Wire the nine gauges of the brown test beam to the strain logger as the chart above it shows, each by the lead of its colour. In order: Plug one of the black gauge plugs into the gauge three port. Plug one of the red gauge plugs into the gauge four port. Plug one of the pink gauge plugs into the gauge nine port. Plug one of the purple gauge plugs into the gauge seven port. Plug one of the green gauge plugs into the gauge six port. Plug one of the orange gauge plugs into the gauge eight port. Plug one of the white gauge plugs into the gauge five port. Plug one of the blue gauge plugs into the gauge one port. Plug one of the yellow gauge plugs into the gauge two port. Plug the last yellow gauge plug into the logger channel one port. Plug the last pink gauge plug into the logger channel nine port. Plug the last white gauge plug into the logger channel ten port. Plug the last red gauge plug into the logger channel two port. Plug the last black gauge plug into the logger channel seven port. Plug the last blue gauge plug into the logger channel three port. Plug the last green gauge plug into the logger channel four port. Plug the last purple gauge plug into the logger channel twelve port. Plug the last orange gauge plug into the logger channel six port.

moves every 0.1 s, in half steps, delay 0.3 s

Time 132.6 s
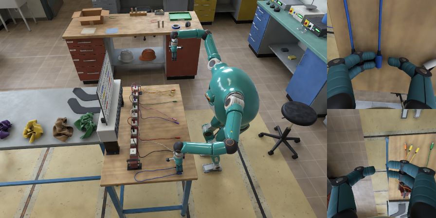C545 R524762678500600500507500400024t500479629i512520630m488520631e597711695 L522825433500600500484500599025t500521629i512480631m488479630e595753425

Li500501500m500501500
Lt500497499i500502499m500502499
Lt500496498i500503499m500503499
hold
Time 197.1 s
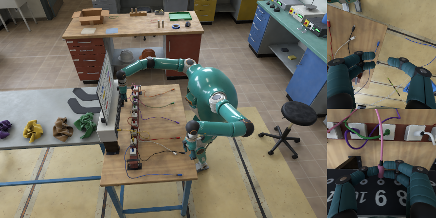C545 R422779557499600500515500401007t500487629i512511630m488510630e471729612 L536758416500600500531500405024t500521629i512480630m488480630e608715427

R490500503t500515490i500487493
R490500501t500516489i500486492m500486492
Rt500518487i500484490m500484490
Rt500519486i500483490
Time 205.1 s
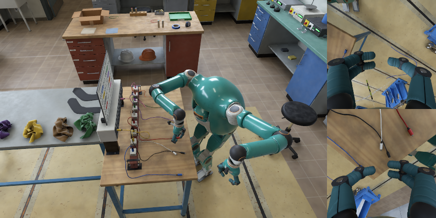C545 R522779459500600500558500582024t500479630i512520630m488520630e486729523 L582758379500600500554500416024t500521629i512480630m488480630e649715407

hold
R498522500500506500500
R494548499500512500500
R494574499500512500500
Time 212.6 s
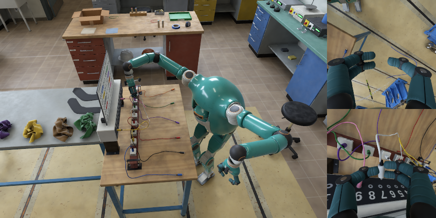C545 R437766555508595470533469411007t500488628i512512630m488511630e487721623 L582758379500600500554500416024t500521629i512480630m488480630e649715407

R470546516
R485528504
hold
R502500500
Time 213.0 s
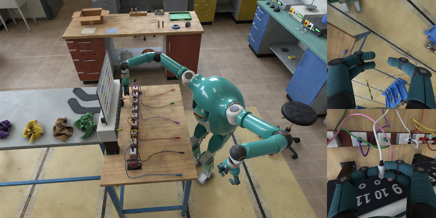C545 R425776566502594467511467406007t500488628i512512630m488511630e487723624 L582758379500600500554500416024t500521629i512480630m488480630e649715407

hold
hold
hold
hold
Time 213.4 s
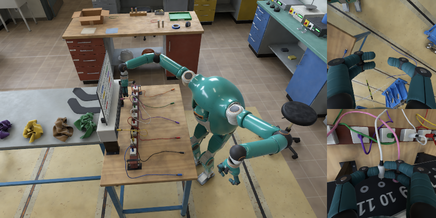C545 R424778566502594467512467406007t500488628i512512630m488511630e487723624 L582758379500600500554500416024t500521629i512480630m488480630e649715407

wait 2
R492500499
R484502498500498500500
R484502496
R486500496
R486498500
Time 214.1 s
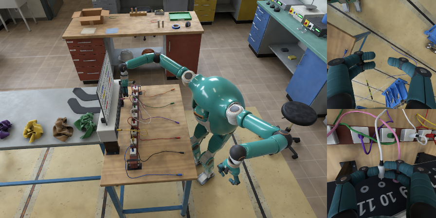C545 R423778566501594467512467406007t500488628i512512630m488511630e487723623 L582758379500600500554500416024t500521629i512480630m488480630e649715407

R488500500
R488502500
R488500500
hold
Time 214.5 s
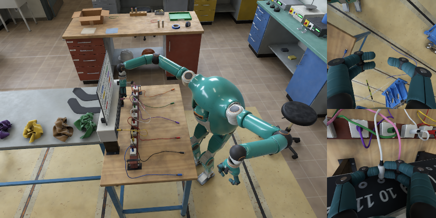C545 R420778566502594467513467406007t500488628i512512630m488511630e484725621 L582758379500600500554500416024t500521629i512480630m488480630e649715407

hold
hold
hold
hold
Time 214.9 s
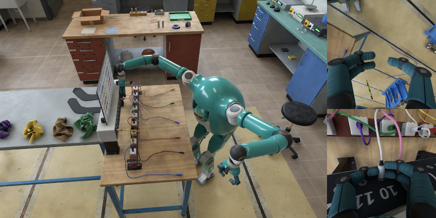C545 R419778566502594467513467406007t500488628i512512630m488511630e483726619 L583758379500600500554500416024t500521629i512480630m488480630e649715407

R492502501
R488502500
R488502500
R486500502500502500500
hold
R486502500
R486502502500500502500
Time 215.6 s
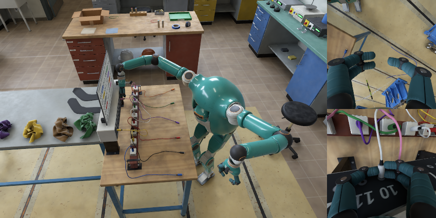C545 R418778566502594467513467406007t500488628i512512630m488511630e483726619 L583758379500600500554500416024t500521629i512480630m488480630e649715407

R488502502500496502500
R486502502500494502500
R485502504500494502500
R485502504500496502500
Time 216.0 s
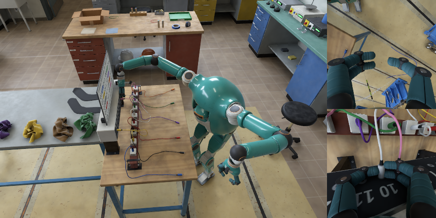C545 R417778566502594467514467407007t500488628i512512630m488511630e482726618 L583758379500600500554500416024t500521629i512480630m488480630e649715407

R484502502
hold
R484502502
hold
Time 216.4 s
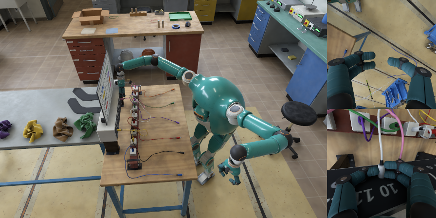C545 R417778566502594467518467407007t500488628i512513630m488511630e482727618 L583758379500600500554500416024t500521629i512480630m488480630e649715407

R482502502
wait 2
R498502500500500500500t500509495i500491496m500491496
R502502500t500501500i500499500m500499500
Rt500499500i500501500m500501500
Rt500497500i500502500m500503500
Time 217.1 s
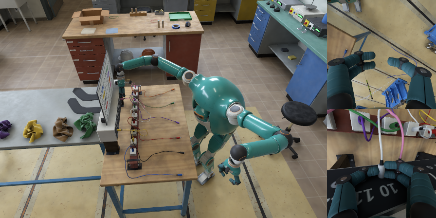C545 R417778566502594467518467407007t500488628i512513630m488511630e482727618 L583758379500600500554500416024t500521629i512480630m488480630e649715407

Rt500496499i500503499m500503499
Rt500494500i500506500m500507500
Rt500493501i500506500m500508500
Rt500494501i500504500m500508500
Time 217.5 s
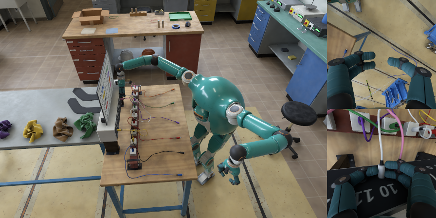C545 R417778566502594467518467407013t500484629i512515630m488514630e483726619 L582758379500600500554500416024t500521629i512480630m488480630e649715407

Rt500496501i500501500
R504486503m500501500
R511460510m500498500
R529436506500496500500t500501500
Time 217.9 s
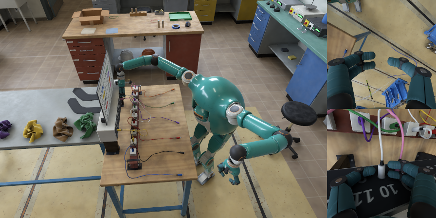C545 R417778566502594467518467407026t500478629i512520630m488522630e483726619 L582758379500600500554500416024t500521629i512480630m488480630e649715407

R560424492500490500500t500502500
R580430472502476500500
R591452456506456501500
R596474442508442503500
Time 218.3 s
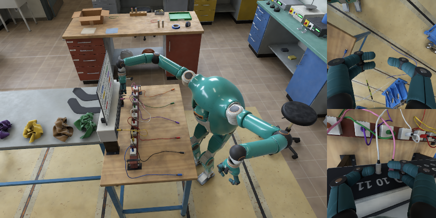C545 R425766566503594467521467408025t500478630i512520630m488520630e487722622 L582758379500600500554500416024t500521629i512480630m488480630e649715407

R598488434506438503500
R598496430506438503500
R596502430506438503500e479500473
R596506430506438503500
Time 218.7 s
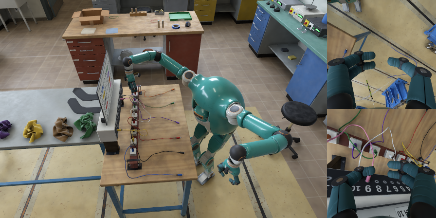C545 R446759554512596475556473422024t500479629i512520630m488520630e488720623 L582758379500600500554500416024t500521629i512480630m488480630e649715407

R590510433504440503500
R585516439503440504500
R583520440503438504500
R578522442501438504500
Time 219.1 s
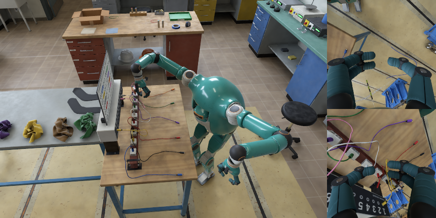C545 R467760540518597486586478455024t500479629i512520630m488520630e482721615 L582758379500600500554500416024t500521629i512480630m488480630e649715407

R574526445501440506500e468512435
R571530449501440506500e471512430
R571534449501438506500e472516422
R569536451499440506500
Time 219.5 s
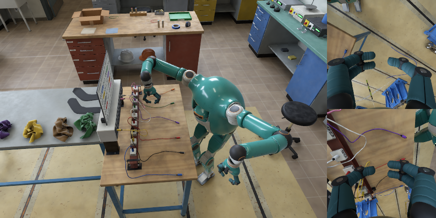C545 R484765527517598497599483499024t500479629i512520630m488520630e474724602 L582758379500600500554500416024t500521629i512480630m488480630e649715407

R567540452497440506500
R565544454497440506500
R564548456497440506500
R562552458495440505500
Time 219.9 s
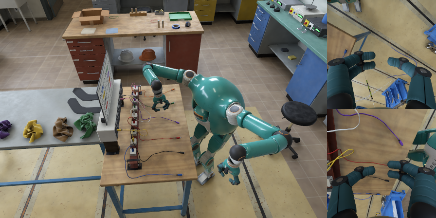C545 R499773517512599504589488545024t500479629i512520630m488520630e469728584 L582758379500600500554500416024t500521629i512480630m488480630e649715407

R560556458495440505500e503532420
R558556459495440505500e506532422
R555558463494440503500e511538429
R553560465494440503500
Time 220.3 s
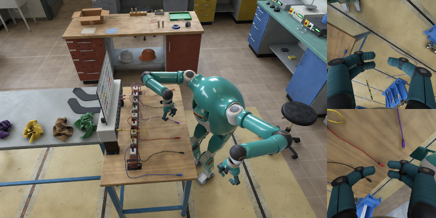C545 R513785507505600506559493580024t500479629i512520630m488520630e468736565 L582758379500600500554500416024t500521629i512480630m488480630e649715407

R549560466494438503500
R544564470494442501500
R538564475496450501500
R527562481496464501500
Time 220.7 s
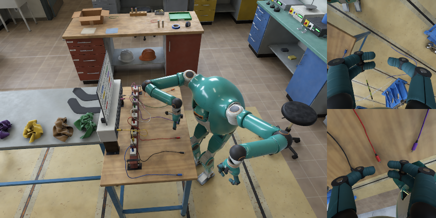C545 R525798499500600503516497599024t500479629i512520630m488520630e471745549 L582758379500600500554500416024t500521629i512480630m488480630e649715407

R516556488498484500500
R509540495
R504520499
hold
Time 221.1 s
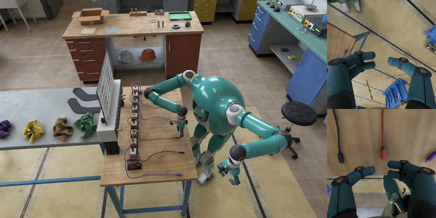C545 R531811495500600501488499599024t500479629i512520630m488520630e474754543 L582758379500600500554500416024t500521629i512480630m488480630e649715407

hold
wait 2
R483514504
R471532508498502500500
R475556509
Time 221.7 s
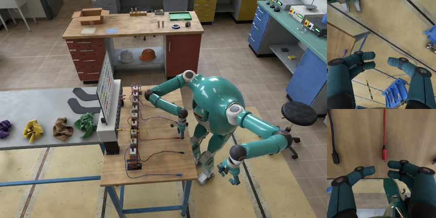C545 R532814494500600500489500599024t500479629i512520630m488520630e475755543 L582758379500600500554500416024t500521629i512480630m488480630e649715407

R483568506498502502500
R492544503
R498514502500502500500
Rm500500501
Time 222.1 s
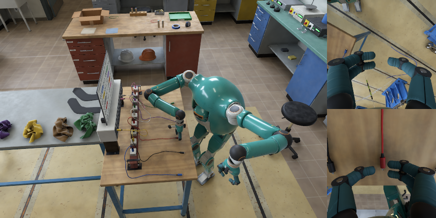C545 R527823496500600500490500599024t500479629i512520630m488520630e474761549 L582758379500600500554500416024t500521629i512480630m488480630e649715407

hold
hold
Ri500501501
Rt500504500i500497501m500497501
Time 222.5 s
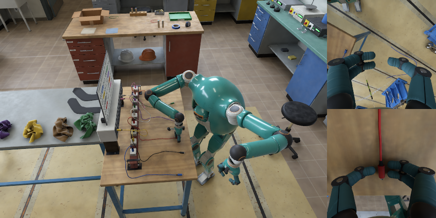C545 R526826496500600499491501600024t500479629i512520630m488520630e474762549 L582758379500600500554500416024t500521629i512480630m488480630e649715407

Rt500505500i500496501m500496501
hold
Rt500503501i500496501m500496501
Rt500503501i500496501m500496501
Rt500503500i500496500m500496500
Rt500503500i500495500m500496500
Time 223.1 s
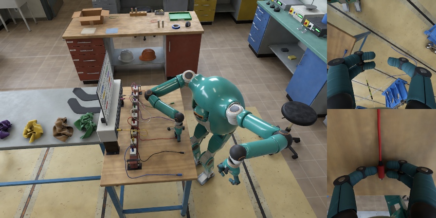C545 R526826496500600499491501600017t500483629i512517630m488517630e474762549 L582758379500600500554500416024t500521629i512480630m488480630e649715407

Rt500499500i500499500m500500501
Rt500506496i500495498m500495498
Rt500513491i500489494m500489494
Rt500519487i500485491m500485491
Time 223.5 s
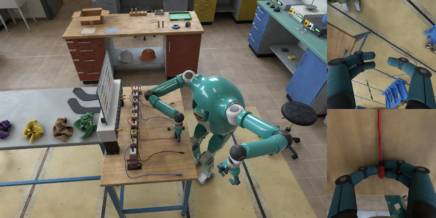C545 R526826496500600499491501600011t500485630i512513630m488513630e474762549 L582758379500600500554500416024t500521629i512480630m488480630e649715407

Rt500517488m500486492
Rt500517489i500485492m500485493
R502500498
hold
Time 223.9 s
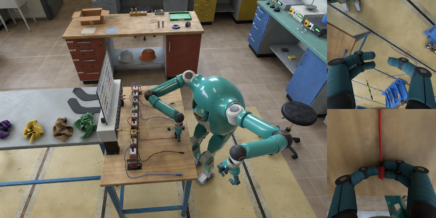C545 R526827496500600499491501600007t500487628i512512629m488512629e474762549 L582758379500600500554500416024t500521629i512480630m488480630e649715407

hold
R500478500
R498450500
R492418499500510500500t500514491i500487493m500488493
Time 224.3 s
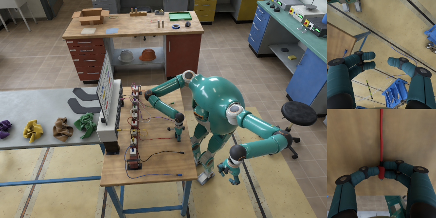C545 R526827496500600499491501600007t500487628i512512629m488511629e474762549 L582758379500600500554500416024t500521629i512480630m488480630e649715407

R488396498500522500500t500511493i500489494m500490494
R482396500502538498500t500512493i500488494m500489494
R476410499504552499500t500514491i500487493m500488493
R472424496504560499500t500516490i500485492m500486492
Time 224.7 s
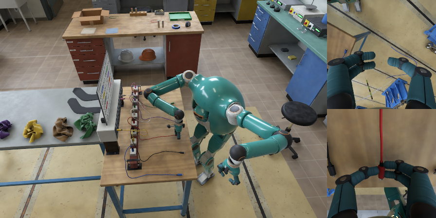C545 R526816496500600499494501600007t500487628i512512630m488511630e473756549 L582758379500600500554500416024t500521629i512480630m488480630e649715407

R472434496504560497500i500486492
R472442496505560495500t500514491i500487493m500488493
R470446496504560497500t500512493i500489494m500490494e496460516
R468450498506560497500
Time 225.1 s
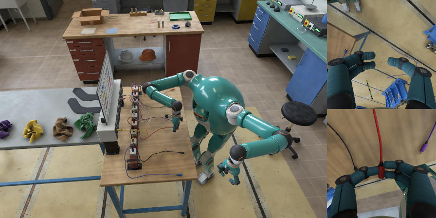C545 R520794496501600501536499593007t500487628i512511630m488511630e470742551 L582758379500600500554500416024t500521629i512480630m488480630e649715407

R466454497505560495500
R462460495503560494500
R458462496503560494500
R458466496503558494500
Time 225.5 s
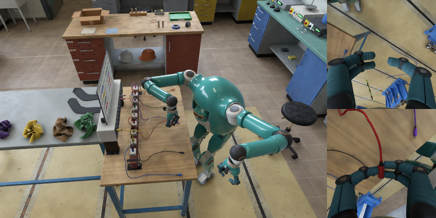C545 R513782495505600504574494567007t500487629i512511630m488511630e470734555 L582758379500600500554500416024t500521629i512480630m488480630e649715407

R454468496501560492500
R450472495501560492500e498480530
R448474497501560494500
R444476497499560494500
